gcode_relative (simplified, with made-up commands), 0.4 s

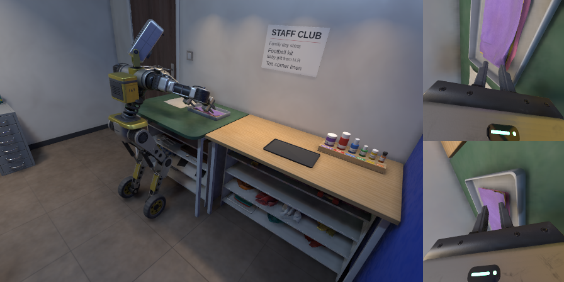R 477 -346 868, 72 -4 -69, -69 4 -72, 23. L 489 -136 867, 72 -3 -69, -69 4 -72, 24. Base. Camera -845 -1287 1451, 72 51 -47, 61 -79 6

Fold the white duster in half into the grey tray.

T1 G91 G1 X-24.0 Y2.0 Z22.9
T2 G91 G1 X-24.3 Y1.4 Z22.7
